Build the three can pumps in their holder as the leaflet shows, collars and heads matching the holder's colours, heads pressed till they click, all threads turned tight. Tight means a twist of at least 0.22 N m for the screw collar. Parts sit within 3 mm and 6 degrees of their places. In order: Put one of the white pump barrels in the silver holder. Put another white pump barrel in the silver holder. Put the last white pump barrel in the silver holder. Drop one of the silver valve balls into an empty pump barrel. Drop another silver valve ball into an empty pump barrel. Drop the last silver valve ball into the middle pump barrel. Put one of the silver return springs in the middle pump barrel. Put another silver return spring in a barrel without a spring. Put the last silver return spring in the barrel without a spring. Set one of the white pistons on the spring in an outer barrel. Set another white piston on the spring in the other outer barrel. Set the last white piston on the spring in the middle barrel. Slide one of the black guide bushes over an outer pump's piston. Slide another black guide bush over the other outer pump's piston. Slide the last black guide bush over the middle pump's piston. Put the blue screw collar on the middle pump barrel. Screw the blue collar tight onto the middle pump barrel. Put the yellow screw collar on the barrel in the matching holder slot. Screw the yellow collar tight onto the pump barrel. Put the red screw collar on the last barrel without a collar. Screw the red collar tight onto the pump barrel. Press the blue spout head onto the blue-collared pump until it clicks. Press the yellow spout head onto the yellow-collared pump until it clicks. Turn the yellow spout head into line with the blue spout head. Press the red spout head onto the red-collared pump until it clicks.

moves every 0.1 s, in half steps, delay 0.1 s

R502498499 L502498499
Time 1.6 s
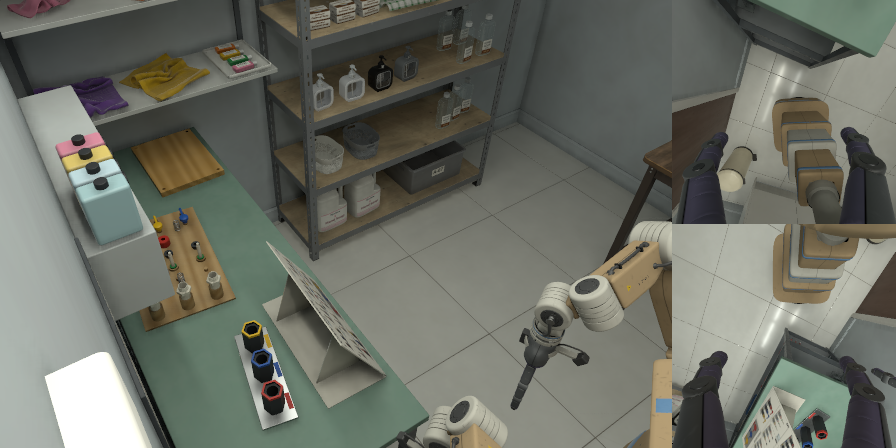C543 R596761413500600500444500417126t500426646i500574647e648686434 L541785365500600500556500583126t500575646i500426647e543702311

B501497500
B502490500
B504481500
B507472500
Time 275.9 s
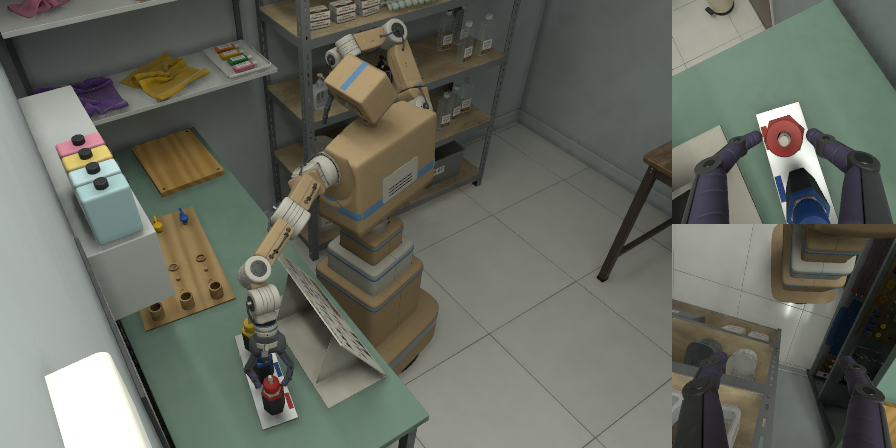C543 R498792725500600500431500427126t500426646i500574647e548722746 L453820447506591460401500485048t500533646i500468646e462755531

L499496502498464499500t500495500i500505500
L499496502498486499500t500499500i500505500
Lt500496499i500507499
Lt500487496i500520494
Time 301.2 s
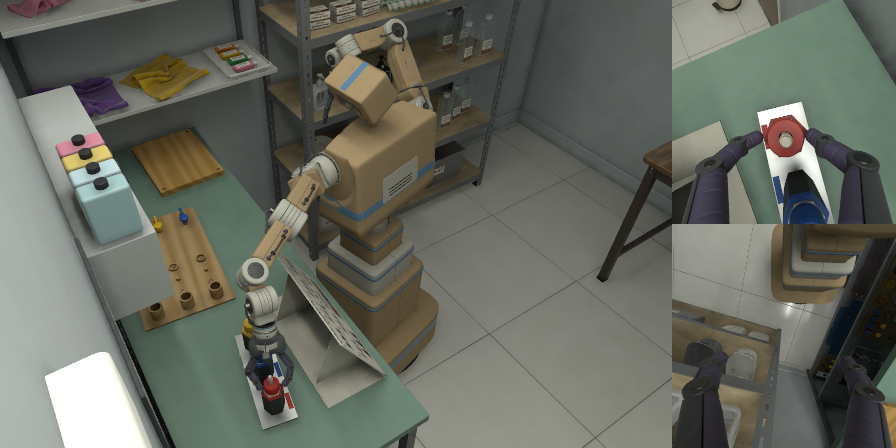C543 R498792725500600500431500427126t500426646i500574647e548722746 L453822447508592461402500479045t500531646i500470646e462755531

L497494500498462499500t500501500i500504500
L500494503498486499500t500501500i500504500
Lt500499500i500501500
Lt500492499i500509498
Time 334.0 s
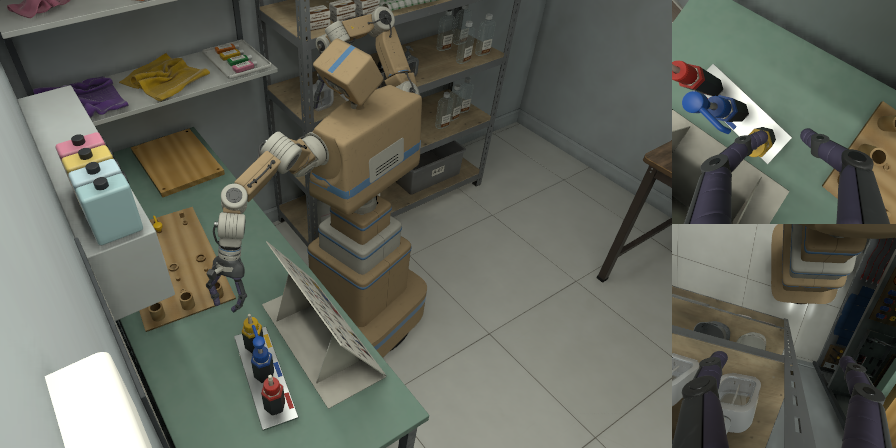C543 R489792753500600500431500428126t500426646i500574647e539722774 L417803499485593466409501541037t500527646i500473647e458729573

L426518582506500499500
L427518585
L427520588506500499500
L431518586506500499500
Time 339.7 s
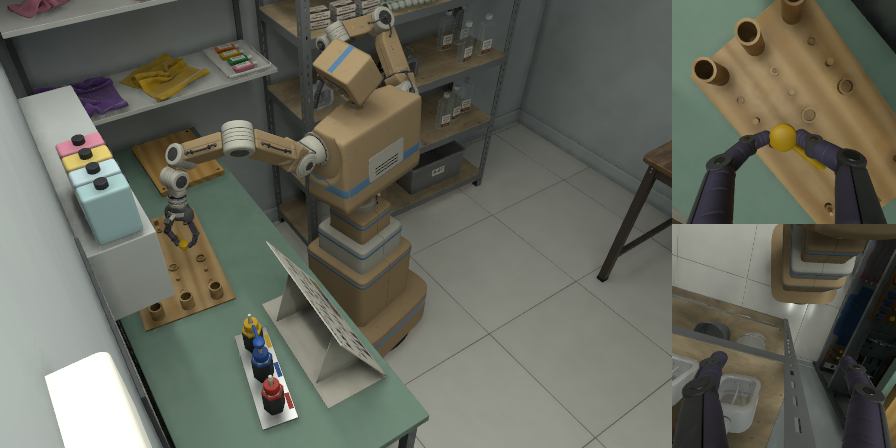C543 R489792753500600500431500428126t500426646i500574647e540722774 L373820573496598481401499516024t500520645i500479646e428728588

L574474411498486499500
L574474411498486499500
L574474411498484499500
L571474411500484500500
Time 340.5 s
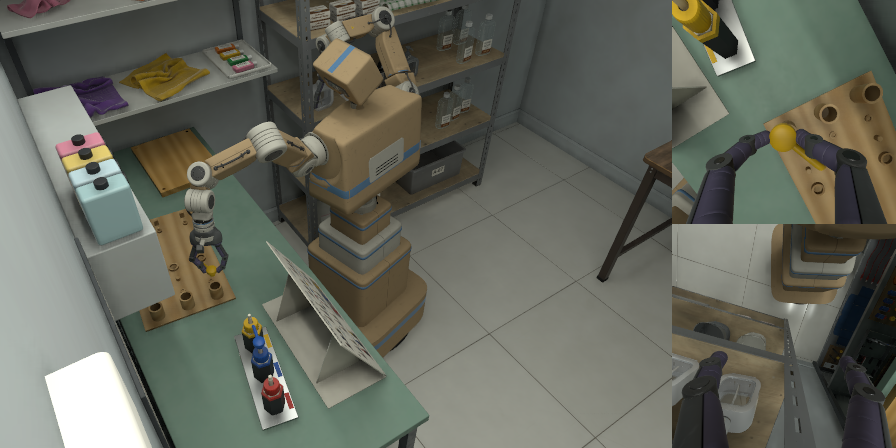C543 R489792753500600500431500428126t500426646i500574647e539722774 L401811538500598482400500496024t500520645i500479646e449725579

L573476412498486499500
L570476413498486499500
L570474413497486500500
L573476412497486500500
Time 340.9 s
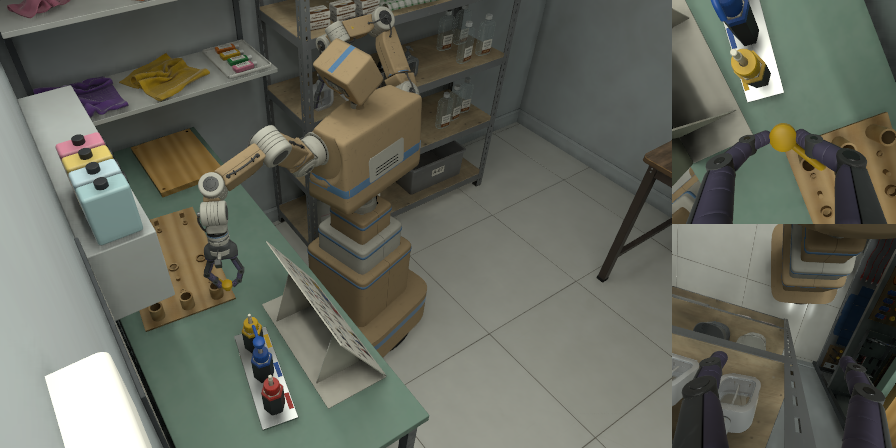C543 R489792753500600500431500428126t500426646i500574647e539722774 L418806517503598482401500485024t500520645i500479646e451727576

L569478417497486500500
L559482430497488497500
L541490449497492497500
L525506469
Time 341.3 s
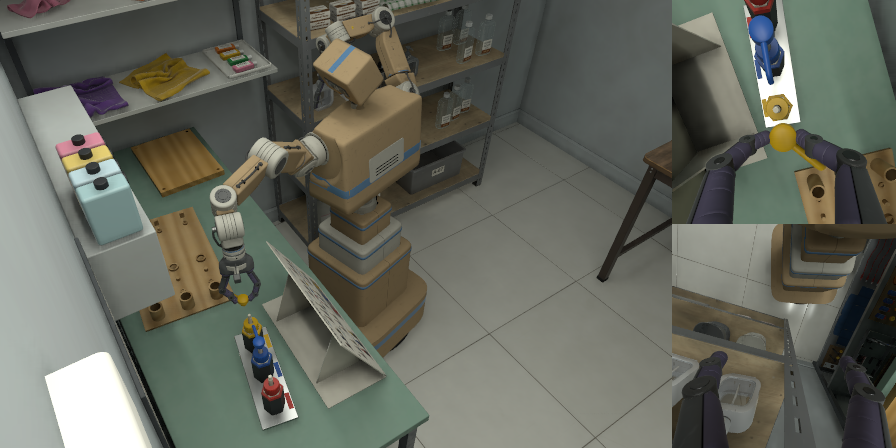C543 R489792753500600500431500428126t500426646i500574647e539722774 L430802502504598481403500476024t500520645i500479646e448734571

L513512487
L507508498
hold
L503498500500498500500
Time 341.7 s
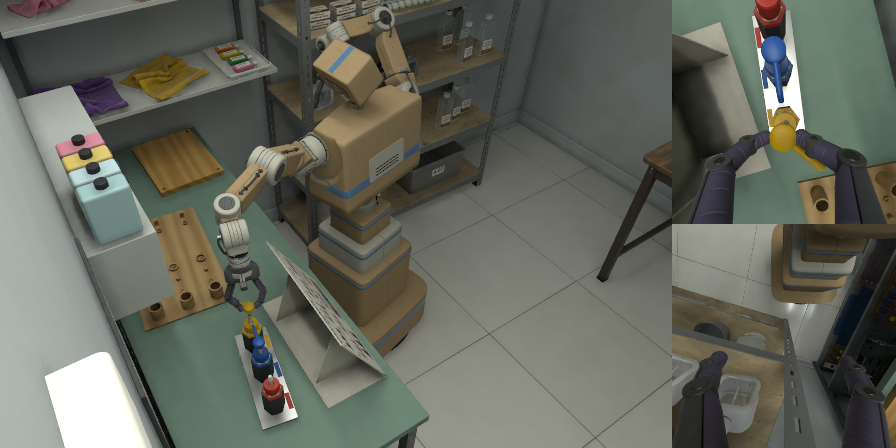C543 R489792753500600500431500428126t500426646i500574647e539722774 L434803497506598481403500474024t500520645i500479646e448738569

hold
hold
hold
hold
L502502501499500502500
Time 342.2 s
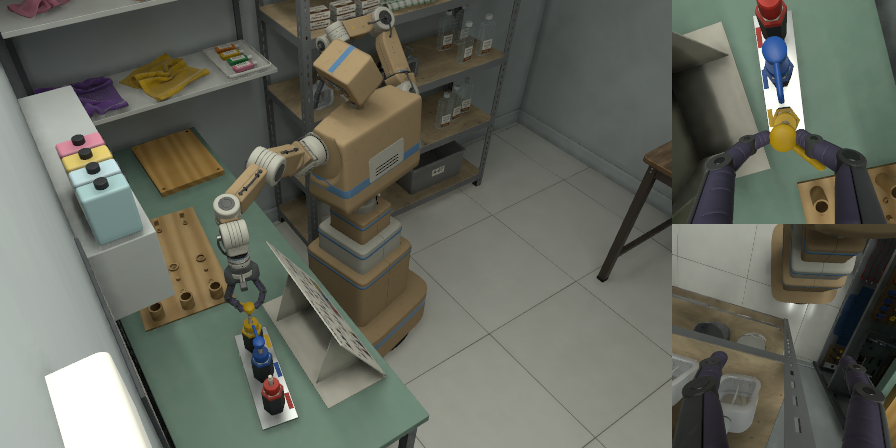C543 R489792753500600500431500428126t500426646i500574647e539722774 L434804496506598481404501473024t500520645i500479646e447738569

L500508500
L500512500499500502500
L501512498497500500500
L501512498
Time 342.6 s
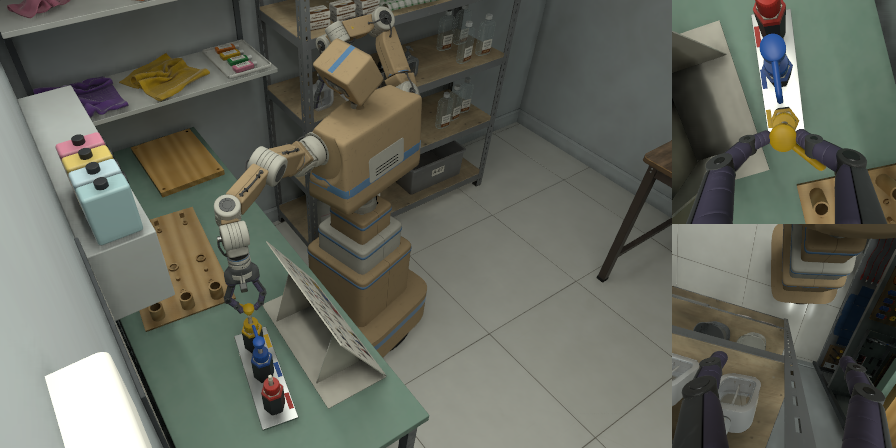C543 R489792753500600500431500428126t500426646i500574647e539722774 L434805496505598480404500473024t500520645i500479646e448738569

L503508500
L502506501
hold
L501504498500500500500
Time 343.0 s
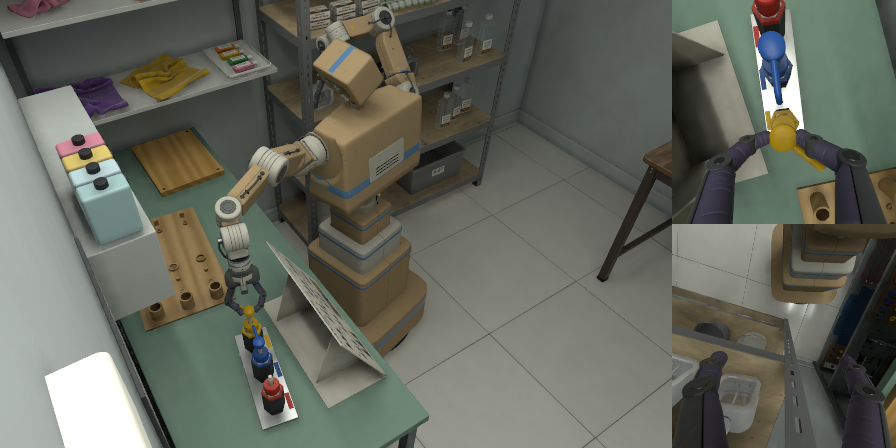C543 R489792754500600500431500428126t500426646i500574647e539722774 L434807496505598479404500473024t500519645i500479646e449738568

hold
hold
L502506501
L502512501
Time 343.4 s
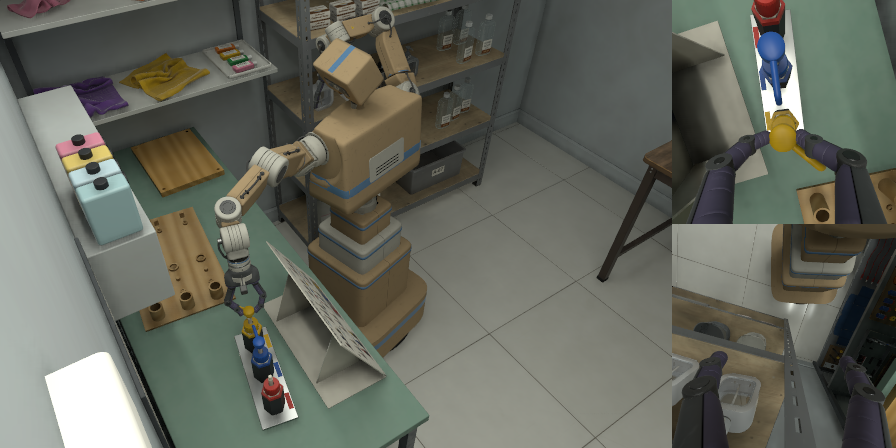C543 R489792754500600500431500428126t500426646i500574647e539722774 L434807496506598479404500473024t500519645i500479646e449738568

L503516500
L503516500
L503520500
L500522500501500498500
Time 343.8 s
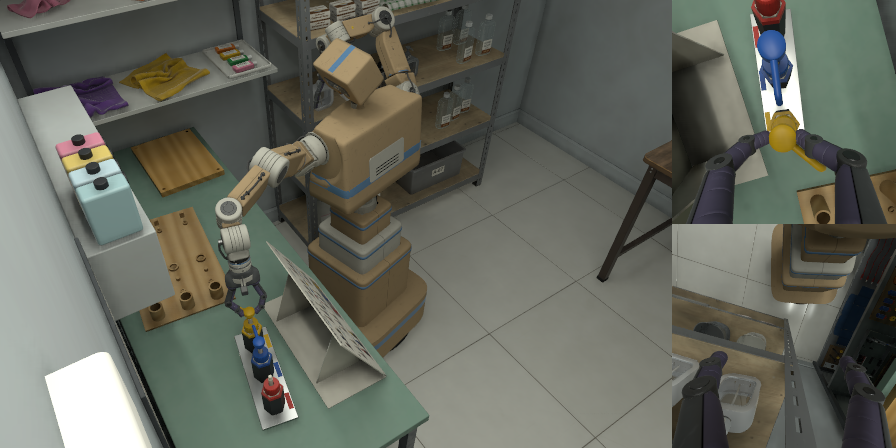C543 R489792754500600500431500428126t500426646i500574647e539722774 L434808496506597478404499473024t500519645i500479646e449739568

L500522500
hold
hold
L500510500
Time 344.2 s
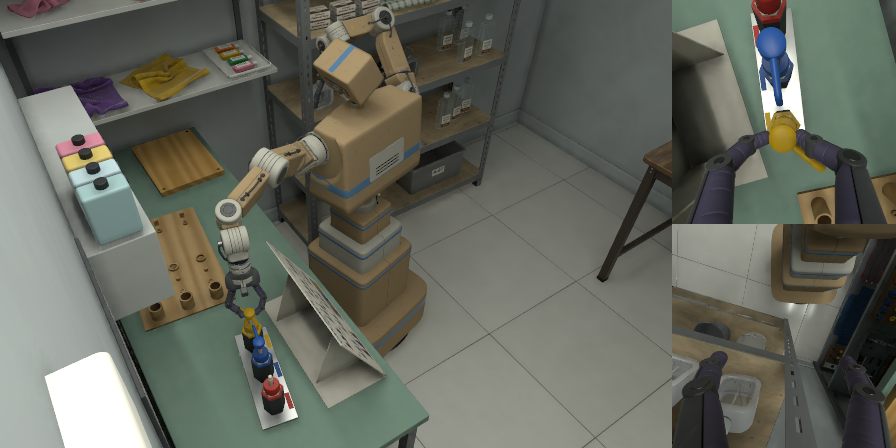C543 R489792754500600500431500428126t500426646i500574647e539722774 L434810496506597478404500473024t500519645i500479646e449739568

L500506500
L502502501
L502498501t500476489i500537482
Lt500492497i500514496
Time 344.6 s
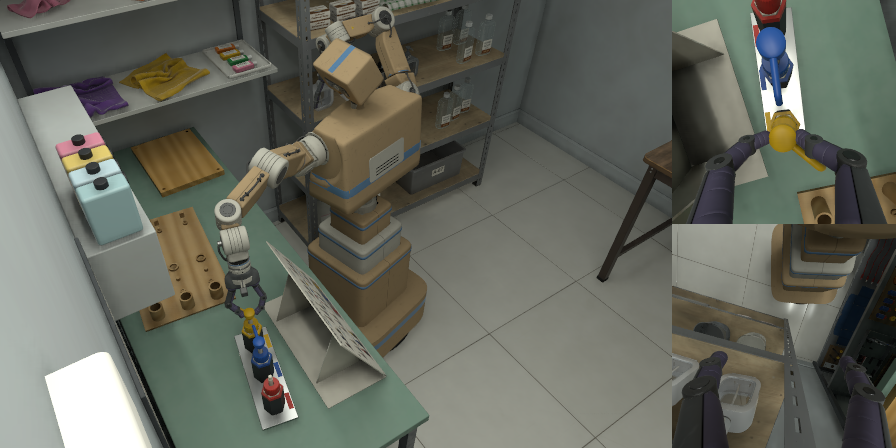C543 R489792753500600500431500428126t500426646i500574647e539722774 L434809496506597478404500473024t500519645i500479646e449739568

L503498500t500501500i500499500
Lt500503500i500497500
Lt500504500i500496500
Lt500506500i500495500
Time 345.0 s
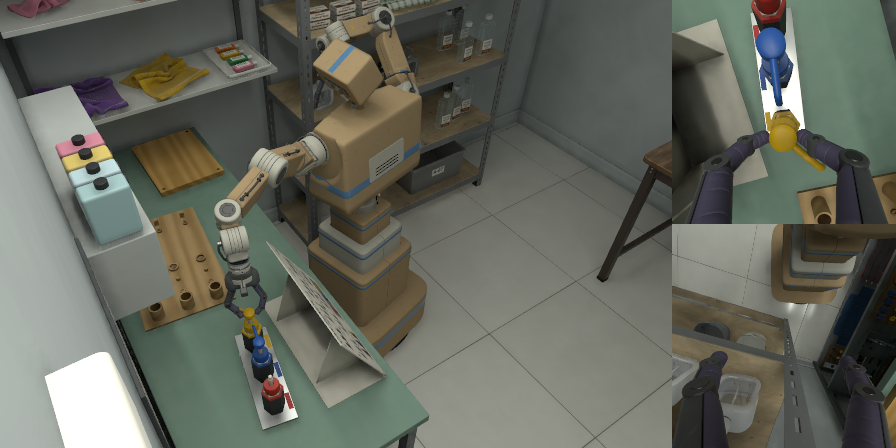C543 R489792753500600500431500428126t500426646i500574647e539722774 L434809496506597479404500473030t500522645i500476646e449739568

Lt500506501
hold
hold
hold
L503498500503500503500
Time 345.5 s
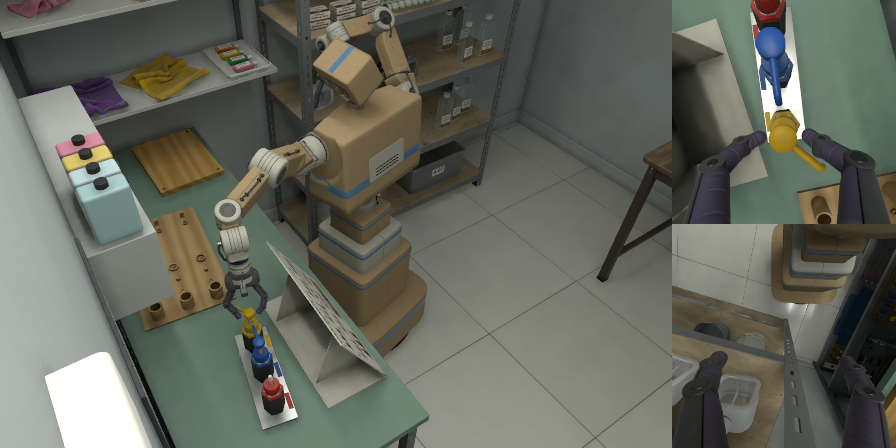C543 R489792753500600500431500428126t500426646i500574647e539722774 L434809496506598479404500473040t500529646i500472646e449739568

L503498500507500503500
L504498498516500505500
L504496498521500506500
L501494498522500508500
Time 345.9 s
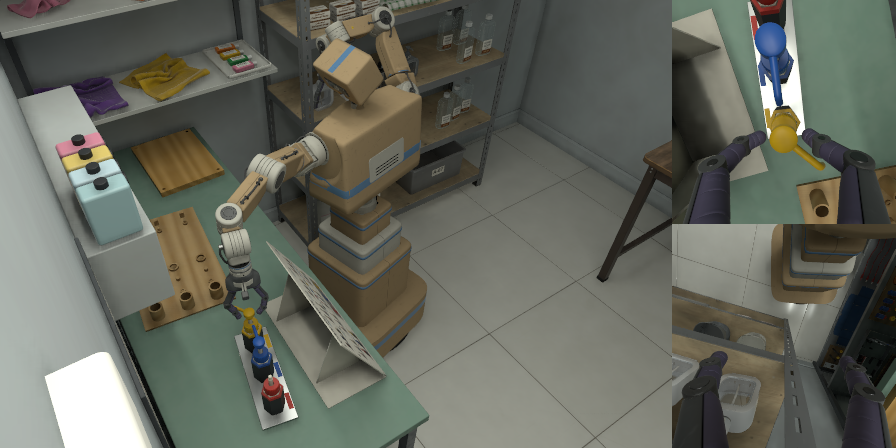C543 R489792754500600500431500428126t500426646i500574647e539722774 L434809496504599487404500473041t500529646i500472646e447743566

L503494500519500505500t500495500i500504500
L504496501515500504500
L504498501509500502500t500495500i500504500
Lt500495500i500504500
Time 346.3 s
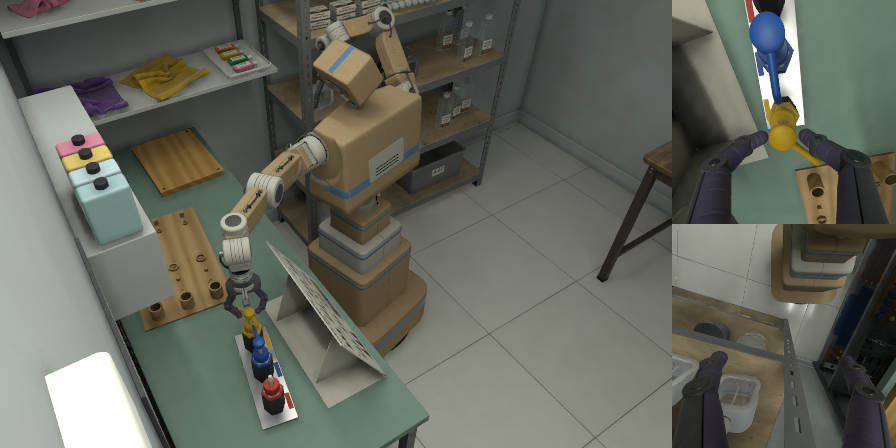C543 R489792753500600500431500428126t500426646i500574647e539722774 L434809496500600499404500473033t500524646i500475646e446754562

L503498503502500501500t500495500i500504500
Lt500495500i500504500
Lt500498499i500505499
L503498503500506500500t500493497i500512496
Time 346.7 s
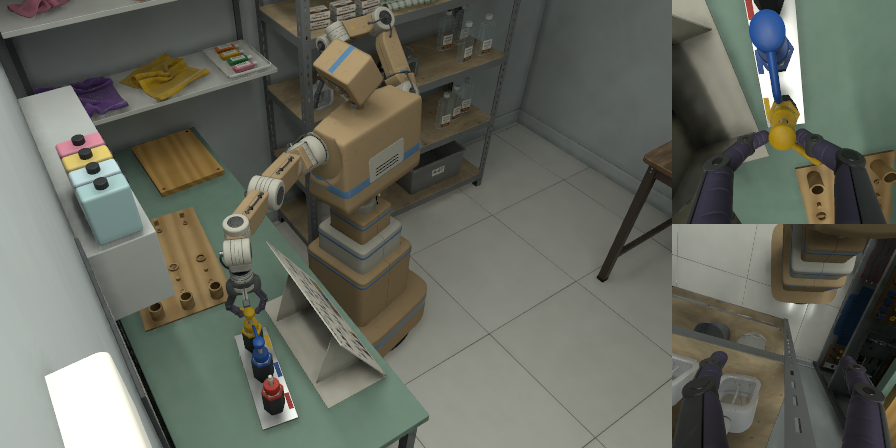C543 R489792754500600500431500428126t500426646i500574647e539722774 L434809496500600500404500473028t500521646i500476647e446756561

L503498503500528500500t500488495i500519493
L503498500499554502500i500519493
L503496500499568502500t500487496
L504496501500570500500
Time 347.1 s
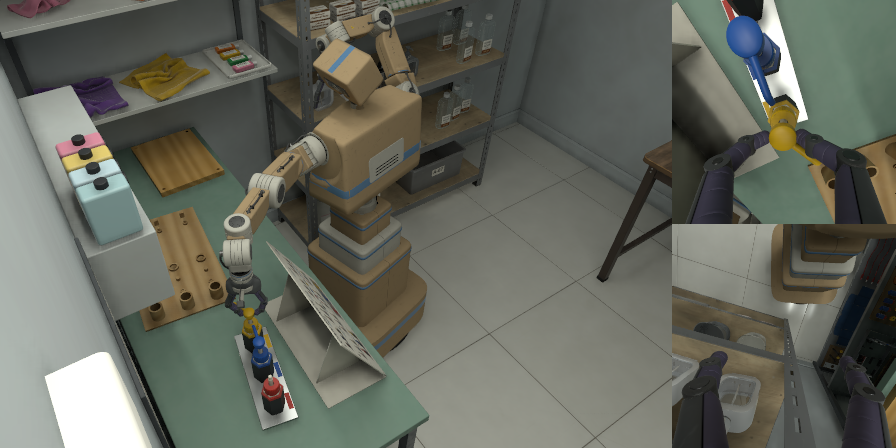C543 R489792753500600500431500428126t500426646i500574647e539722774 L434809496500600500400500498025t500520646i500478646e447754561

L503496503500570500500
L502496501499566502500t500491497i500514496
L502498501499544502500t500497499i500505499
L504498501t500501500i500499500
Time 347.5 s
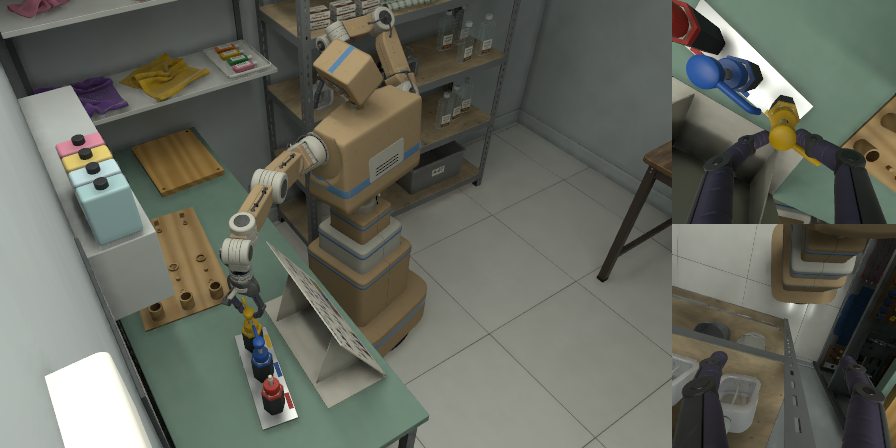C543 R489792753500600500431500428126t500426646i500574647e539722774 L434809496500600500411500545026t500520646i500478646e449751562

Lt500503500i500497500
Lt500505500i500495500
Lt500508500i500494500
Lt500505500i500497500
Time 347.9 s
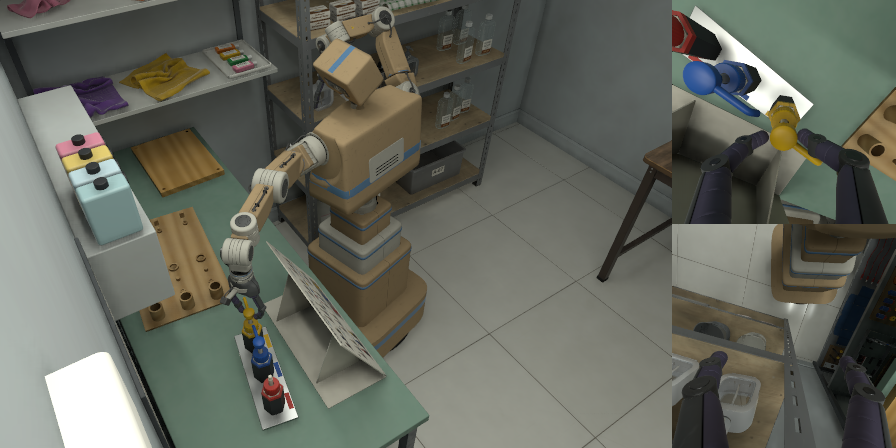C543 R489792753500600500431500428126t500426646i500574647e539722774 L434809496500600499412500547034t500525646i500474646e450750562

hold
hold
hold
L502488501
L500472503502500501500
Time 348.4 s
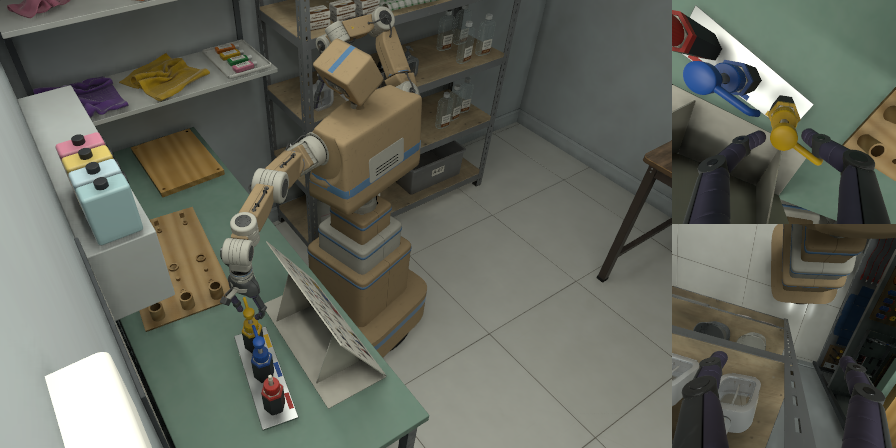C543 R489792753500600500431500428126t500426646i500574647e539722774 L434809496500600499412500547041t500529646i500471646e450750562

L486462517503506503500t500502500i500498500
L466460539504516508500
L444472560506524512500t500502500
L427492575506530515500
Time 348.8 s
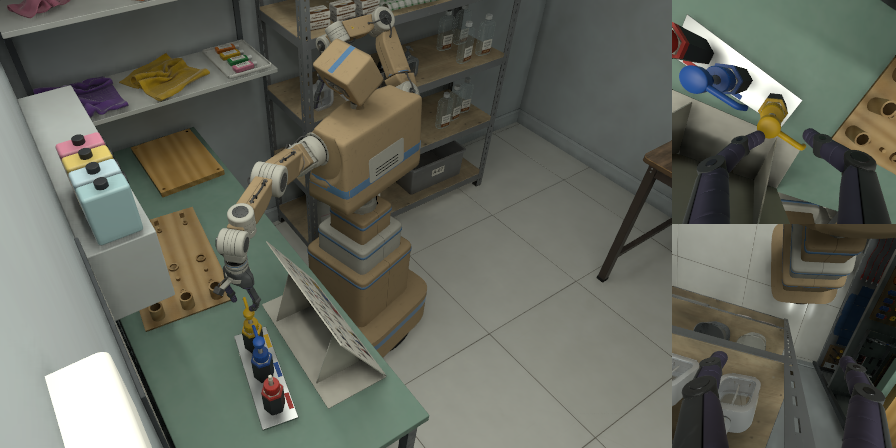C543 R489792753500600500431500428126t500426646i500574647e539722774 L429802501497600501416496553044t500530646i500470646e449746564

L422512578507532516500
L418520583506532518500
L419520581505532519500
L420518580505532519500
